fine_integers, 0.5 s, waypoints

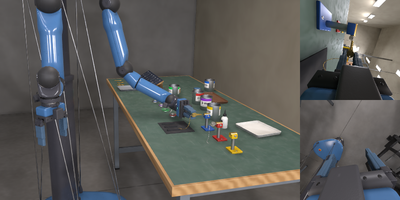R 318 -463 982, 0 0 -100, 0 -100 0, 94. L 593 196 933, 81 -59 -5, 3 -3 100, 22. Base. Camera 1154 -1219 1427, -48 84 -27, 87 50 1
31849,-46287,98197,-31414,9,-16,9400,59349,19604,93264,14876,7540,7281,2237,0,0,0

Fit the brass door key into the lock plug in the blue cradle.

31848,-46286,98196,-31414,9,-18,9400,60175,20383,92923,14884,7541,7140,2,2,-1,-6
